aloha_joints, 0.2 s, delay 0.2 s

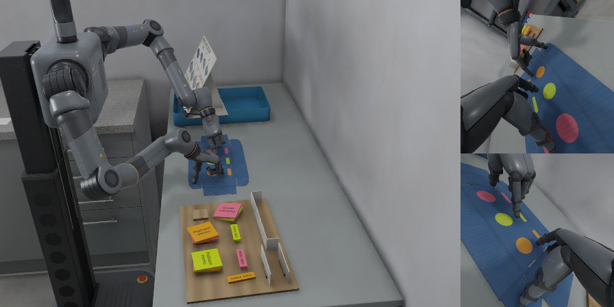R joints 14 32 -58 108 -1 -60 51, 478 -26 15, 3 2 -100, 94 34 4, 71, tips 17 -13 122, 29 105 124, 6 44 75, -13 40 67. L joints 66 68 -104 111 70 -11 -27, 520 155 37, 30 3 -95, -9 100 1, 70, tips 17 13 122, 29 -104 124, 6 -44 75, -13 -40 67. Torso joints 769. Base. Camera 454 -1511 909, 6 88 -47, 100 -9 -3
[1.155, 1.194, -1.814, 1.937, 1.221, -0.187, -0.468, 0.73, 0.017, 0.013, 0.122, 0.029, -0.104, 0.124, 0.006, -0.044, 0.075, -0.013, -0.040, 0.067, 0.247, 0.553, -1.009, 1.886, -0.017, -1.046, 0.893, 0.74, 0.017, -0.013, 0.122, 0.029, 0.105, 0.124, 0.006, 0.044, 0.075, -0.013, 0.040, 0.067, 0.769, 0.000, 0.000, 0.000]

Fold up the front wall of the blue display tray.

[1.129, 1.147, -1.817, 1.878, 1.218, -0.166, -0.477, 0.73, 0.017, 0.013, 0.122, 0.029, -0.105, 0.125, 0.006, -0.044, 0.075, -0.013, -0.040, 0.067, 0.239, 0.552, -1.011, 1.879, -0.035, -1.032, 0.902, 0.71, 0.019, -0.010, 0.123, 0.029, 0.105, 0.123, 0.006, 0.044, 0.075, -0.013, 0.040, 0.067, 0.769, 0.000, 0.000, 0.000]
